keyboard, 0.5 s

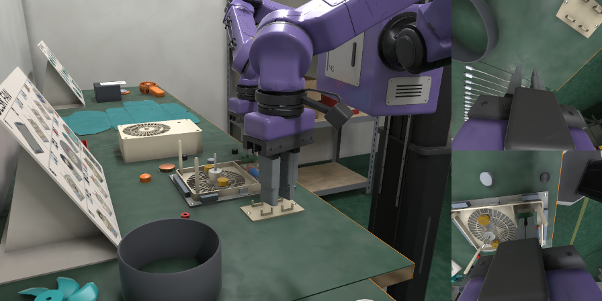R 56 300 893, 0 100 0, 90 0 44, 5. L 74 246 525, 0 100 0, 80 0 60, 22. Base. Camera 1163, 0 32 95, 100 1 0

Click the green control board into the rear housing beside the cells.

R> a1 f7 q1 x5
